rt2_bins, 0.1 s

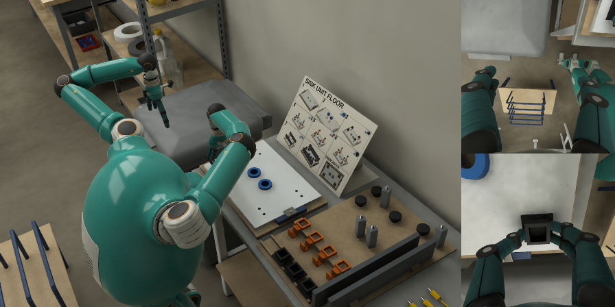R 366 229 917, -2 0 -100, -100 1 2, 32, tips 0 -25 145, 12 24 147, -12 24 147. L 221 454 1076, 0 0 -100, 0 -100 0, 126, tips 0 75 145, 12 -74 147, -12 -74 147. Base. Camera -206 -1105 2158, 32 70 -64, 87 -48 -9

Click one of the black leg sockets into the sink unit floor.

0 128 128 128 128 128 128 217 128 122 130 128 133 129 128 133 129 128 128 128 128 128 128 0 128 128 128 128 128 128 128 128 128 128 128 128
